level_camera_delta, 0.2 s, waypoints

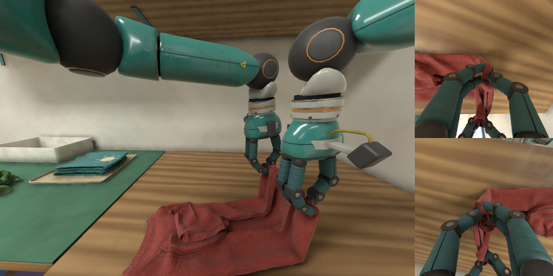R 173 168 208, 11 99 1, -98 11 -16, 0, tips 0 -7 145, 12 5 146, -12 6 146. L 152 165 339, 17 98 8, 97 -18 15, 0, tips 0 9 145, 12 -4 147, -12 -3 145. Base. Head 18 14. Camera 285, 0 25 97, 100 0 0

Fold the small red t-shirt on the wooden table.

R480490500500499500500t500525484i500479489m500480490 L485490495500498502500t500474484i500523488m500519489 B500500500
